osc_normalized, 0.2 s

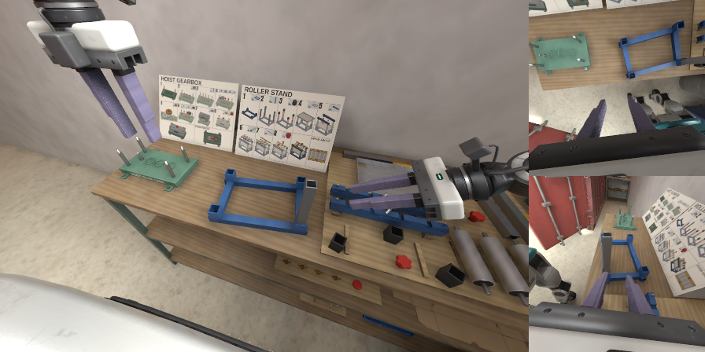R 469 -125 182, 8 81 -59, 99 -11 -1, 42. L 380 340 339, 0 0 -100, 0 -100 0, 50. Base. Head 15 45. Camera 148 22 526, 68 19 -71, 27 -96 0

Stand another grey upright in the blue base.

[0.114, -0.330, -0.073, -0.023, 0.017, -0.245, 0.35, 0.000, 0.000, 0.000, 0.000, 0.000, 0.000, 0.21, 0.000, 0.000, 0.000, 0.000, 0.000]
